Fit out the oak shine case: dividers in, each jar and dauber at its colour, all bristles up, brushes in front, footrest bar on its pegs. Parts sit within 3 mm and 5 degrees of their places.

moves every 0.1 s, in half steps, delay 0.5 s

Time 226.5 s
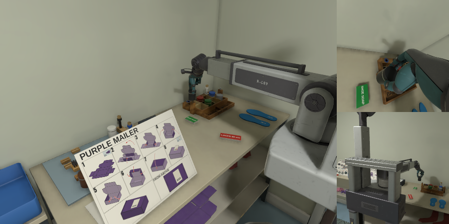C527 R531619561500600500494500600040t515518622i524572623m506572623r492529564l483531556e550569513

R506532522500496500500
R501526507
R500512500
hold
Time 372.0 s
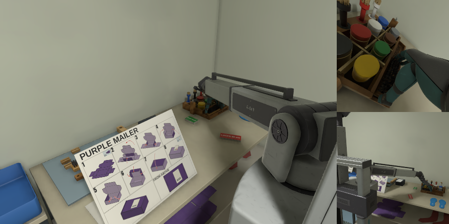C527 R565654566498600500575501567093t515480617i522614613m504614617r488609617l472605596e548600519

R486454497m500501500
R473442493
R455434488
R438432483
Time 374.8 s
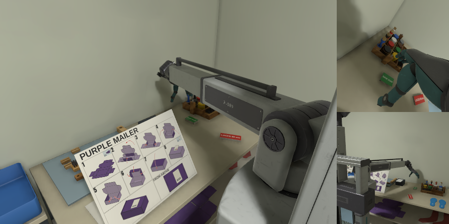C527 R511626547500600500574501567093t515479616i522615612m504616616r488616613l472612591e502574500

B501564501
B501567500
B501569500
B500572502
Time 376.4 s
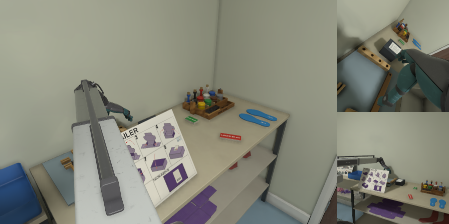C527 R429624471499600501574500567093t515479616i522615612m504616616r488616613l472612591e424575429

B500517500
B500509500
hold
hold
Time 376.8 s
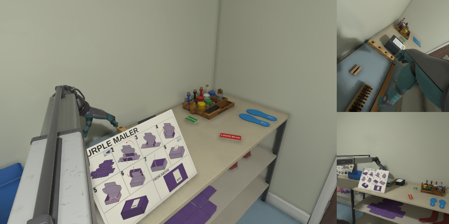C527 R415624459499600501574500567093t515479616i522615612m504616616r488616613l472612591e409575416

hold
hold
R493510497t500498499i500501499m500502499r500502498l499502499
R485518494t500497499i500502499m500502498r500503498l499502498
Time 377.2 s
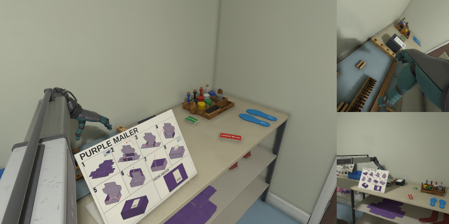C527 R411624455499600501574500567093t515479616i522615612m504616616r488616613l472612591e403575411

R476530490
R469540485l500501499
R462550482500502500500
R458558481
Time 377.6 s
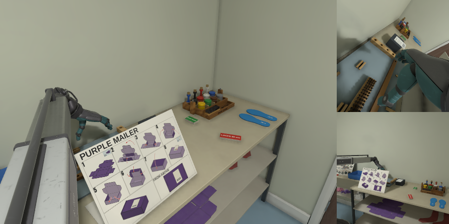C527 R411625455499600500574500567093t515479616i522615612m504616616r488616613l472612591e403575411

R466556484
R475550488
R483538493500502500500
R493528497
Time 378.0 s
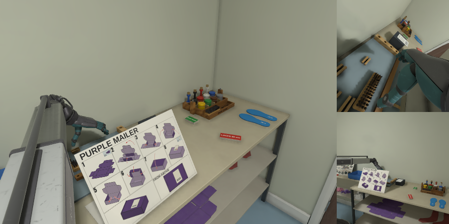C527 R405632452499600501574500567093t515476615i522617611m504618614r488619611l471614589e399580409

R498516499500500500500
hold
hold
hold
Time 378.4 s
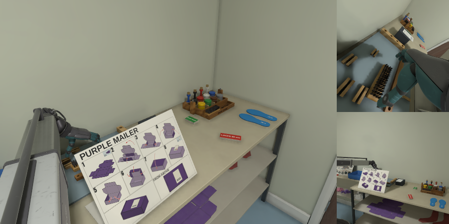C527 R398643449499600501575500567093t515476615i522617611m504618614r488619611l471614589e392590406

hold
R502502501
R504502502
hold
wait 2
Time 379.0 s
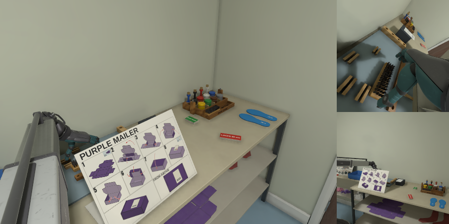C527 R398645448500600501575500566093t515476615i522617611m504618614r488619611l471614589e391593405

R496512498500498500500
R495522496498496499500
R497532497499496497500
R496538498
R496534498
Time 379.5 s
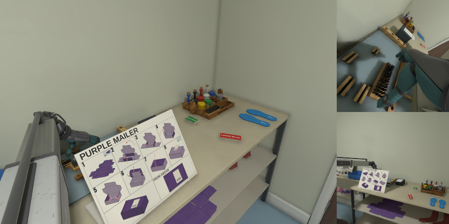C527 R398645449499600501575500566093t515476615i522617611m504618614r488619611l471614589e391593405

R498526499
R500516500
hold
hold
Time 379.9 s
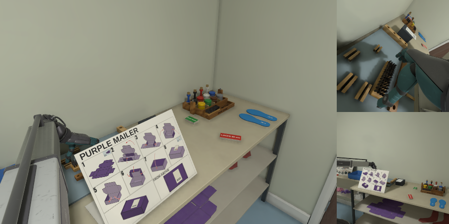C527 R398650448501600500573499568093t515476615i522617611m504618614r488619611l471614589e391598405

Rt500502501i499497502m500499501r500498502l500498502
Rt500506502i499494504m500496503r500494504l500495505
Rt500509504i500491505m500493505r500491506l500492507
Rt500511505i500490506m500490506r500493504l500490507
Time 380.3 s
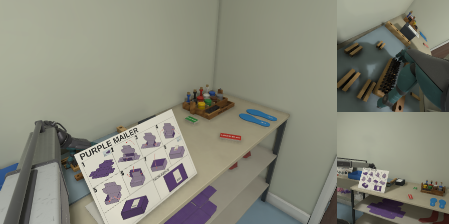C527 R397654448501600500573499568093t515476615i522617611m504618614r488619611l471614589e390601405

Rt500509505i500499500m500490506r500493504l501496503
Rt500500501m500496503r500494503l501496503
Rt500495497i500498501m500501500r500495502
Rt501501498i500492504m500499499r500496501l500496502
Rt500508501i500489505m500496500
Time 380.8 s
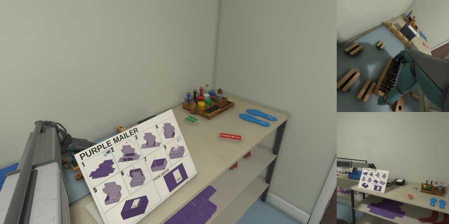C527 R397654448501600500573499568093t515481617i521612614m504615617r488613615l471609593e390601405

Rt500513504i500489504m500496501
R500502500t500511503
R503492503t500512502i500487504m500495501r500498500l500499501
R507480505
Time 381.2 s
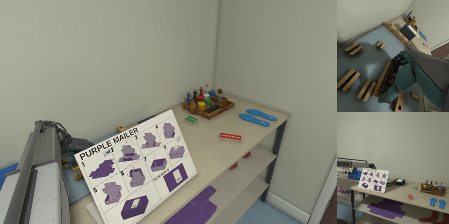C527 R397654448501600500573499568093t515482618i521610616m504609621r488605620l472602598e390601405

R519464508t499509501
R533450514
R554444522
R569444526
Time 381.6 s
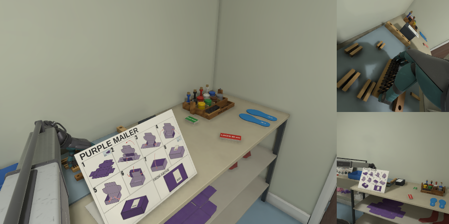C527 R397654448501600500573499568093t515485620i521608617m504607622r488603620l472600599e390601405

R580444531
R584450532
R586454533
R588458534
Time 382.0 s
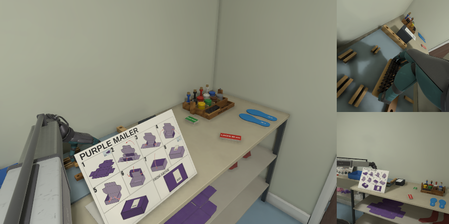C527 R402646449501600500573499568093t516486620i522609617m504607621r488601620l472599600e394594406

R588462534502500501500
R586466533
R576476531t498508501m500494502
R563488526500502500500
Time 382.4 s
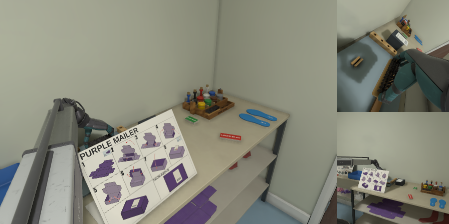C527 R419634456500600500573500568093t516486620i522609617m504607621r488601620l472599600e409583411

R541504517
R522514509i499486505
R509512504
hold
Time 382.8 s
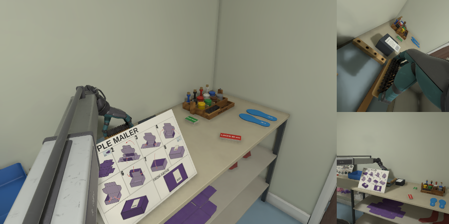C527 R438624463500600501573500568093t516486620i522609617m504607621r488601620l472599600e427575417

hold
hold
hold
R498502499
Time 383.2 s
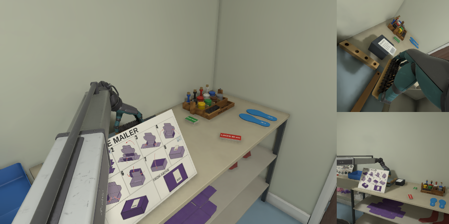C527 R448624467499600500574500567093t516486620i522608617m504607622r488601620l472599600e435574421

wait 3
B500499500
B500494500
B500488500
R501504503 B501482500
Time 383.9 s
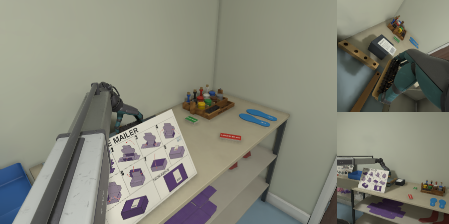C527 R449624467500600501574500567093t515485620i522608617m504606622r488601620l472599600e435575421

B501475500
B501469501
B501464501
B501459500
B501453500
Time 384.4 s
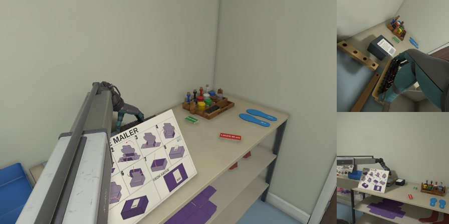C527 R450624469500600501574500567093t515485620i522608617m504606622r488601620l472599600e437575423

B501449501
B501445501
B501441501
B502438501
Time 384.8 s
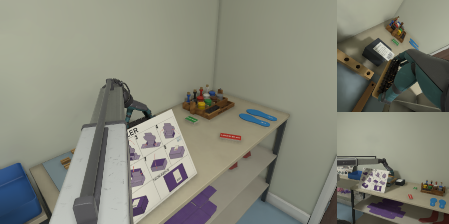C527 R459624478500600501574500568093t515485620i522608617m504606622r488601620l472599600e446575432

Rt498509501m501495501 B502436501
B501433501
B501431501
B502431501
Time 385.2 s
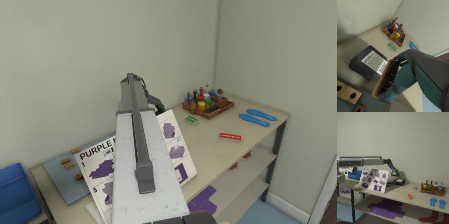C527 R475624494500600501574500568093t515485620i522608617m504606622r488601620l472599600e462575448

B502431501
B502431501
B502431501
B502433501
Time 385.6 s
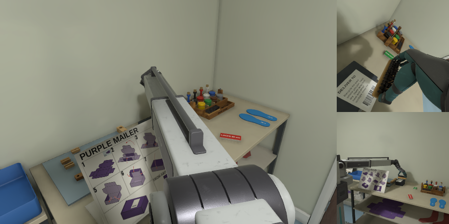C527 R495624513500600501573500568093t515485620i522607618m505606622r488601620l472599600e482575467

B501436500
B501439500
B501441501
B501444501
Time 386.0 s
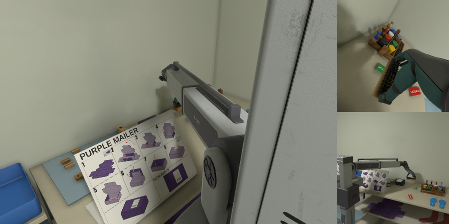C527 R518627538499600499573501568093t515485620i522607618m505606622r488601620l472599600e504574488

R499500497t500509501i498487504 B502449501
B501454500
B500458500
B501463501
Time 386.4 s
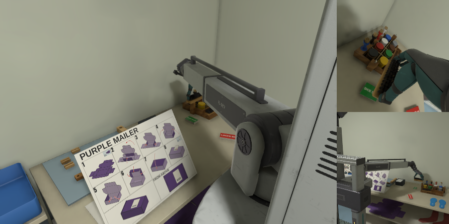C527 R537625555500600501573500568093t515485620i522607618m505606622r488601620l472599600e523572505

B502469501
B501475500
B500481500
B500487500
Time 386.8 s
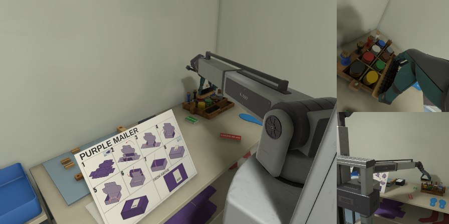C527 R555623570499600501573500568093t515485620i521607617m505606622r488601620l472599600e538573523

B500494500
hold
hold
hold
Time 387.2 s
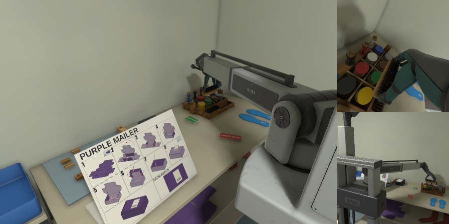C527 R563625581500600501573500568093t515485620i521607617m505606622r488601620l472599600e547574534

hold
R506506502t499508501i500486504m500496500
R514510504
R527518507
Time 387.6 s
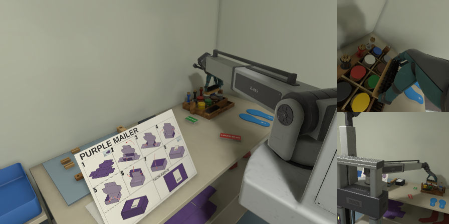C527 R566624584500600501573500569093t515485620i521607617m505606622r488601620l472599600e550574536

R539524510502500501500
R551532513504502502500
R557538514
R561542515503502499500
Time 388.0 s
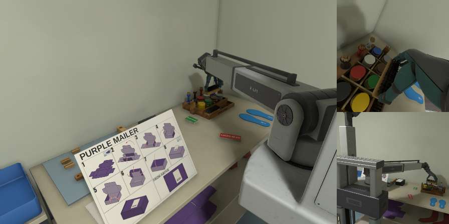C527 R567625584500600501573500568093t515485620i521607618m505606622r488601620l472599600e551575537

R557544514504502500500
R547542511
R534540508504502500500
R519532506
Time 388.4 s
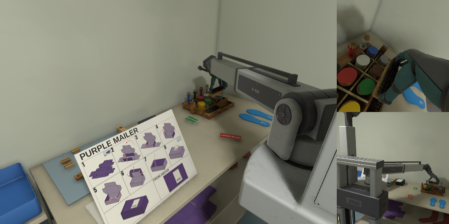C527 R575630586499600502573500568093t515485620i521607618m505606622r488601620l472599600e558578538

R507522503500500500500
R500514500
R498506499
hold
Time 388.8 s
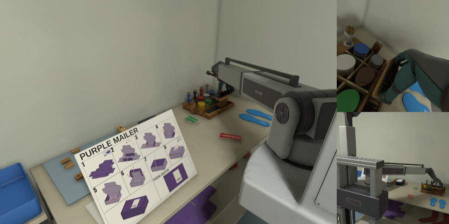C527 R588639589498600504574498567093t515485620i521607618m505606622r488601620l472599600e570587540

hold
hold
hold
R496502500
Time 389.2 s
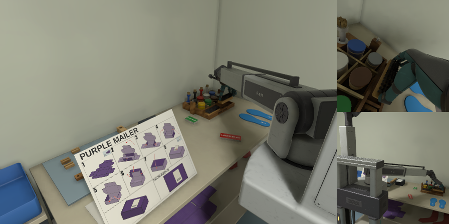C527 R591644590498600505574498567093t515485620i521607618m505606622r488601620l472599600e572591541

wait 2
R494512498503500499500m499495501
R493522495
R494528498
R496532500
R498530499
R498526499502500501500
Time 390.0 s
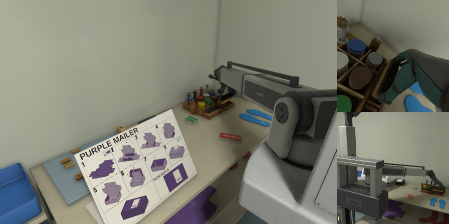C527 R591644590498600505574498567093t515485620i521607618m505606622r488601620l472599600e572591541

R497524501
R496520500
R496512498
R498506499
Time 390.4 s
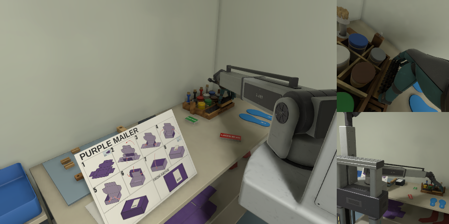C527 R591650589499600506574497567093t515485619i521607618m504606622r488601620l472599600e572596540

hold
hold
Rt500507501i500490503m500497501
Rt499502500i500497501m500499500
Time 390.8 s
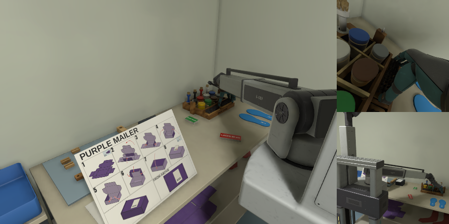C527 R591654589498600507574497567093t515485619i521607618m504606622r488601620l472599600e572601539

Rt500499500i500501500m500500499
Rt500499500m500501500r500501500l500501500
Rt500499499i500500499m500501499r500502500
Ri500500499m500501499r500502500l500502499
Rt500497498i500502498m500503498r500503499l500503499
Rt501494497i500506495m500507496r500508496l501504497
Rt499495497m500507496r500511494l500508494
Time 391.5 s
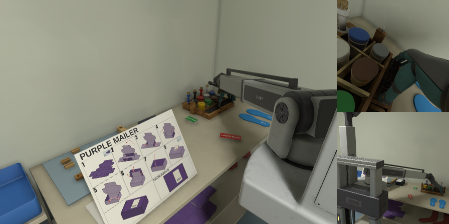C527 R591654589498600507574497567093t516483619i521609617m504607621r488601620l472599600e572601540

Rt499499499i500503497m500505497l500507495
R496500500r500506497l500505496
R496492500l500505496
R498480499r500502499
R499462497
